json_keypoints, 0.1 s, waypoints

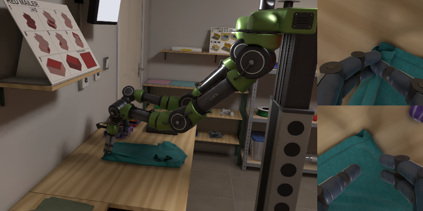R 701 -213 72, 0 1 -100, -43 -90 -1, 24, tips 0 -21 146, 12 20 147, -12 20 147. L 710 -6 58, 16 27 -95, 33 -92 -21, 0, tips 0 9 143, 12 4 144, -12 -1 146. Base. Camera 261 1293 678, 14 -95 -27, -99 -16 4
{"right": {"points": [701.0, -213.7, 191.5, 710.7, -193.2, 71.6, 691.8, -232.9, 71.4], "thumb": [0.0, -20.9, 145.6], "index": [11.5, 20.0, 146.8], "middle": [-11.5, 20.3, 146.9]}, "left": {"points": [690.5, -38.0, 172.0, 713.5, -14.9, 56.1, 707.0, 3.5, 60.2], "thumb": [0.0, 9.3, 143.0], "index": [11.5, 3.7, 143.7], "middle": [-11.5, -0.9, 145.8]}, "base": [0.0, 0.0, 0.000]}

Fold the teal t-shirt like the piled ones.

{"right": {"points": [701.1, -213.6, 191.7, 710.8, -192.4, 71.9, 692.0, -232.2, 71.4], "thumb": [0.0, -21.3, 146.0], "index": [11.5, 19.9, 146.9], "middle": [-11.5, 20.6, 147.0]}, "left": {"points": [688.8, -73.2, 156.9, 717.0, -38.6, 45.1, 709.6, -20.7, 50.6], "thumb": [0.0, -7.5, 134.6], "index": [11.5, 13.8, 137.8], "middle": [-11.5, 14.3, 137.7]}, "base": [-0.1, -0.1, 0.000]}
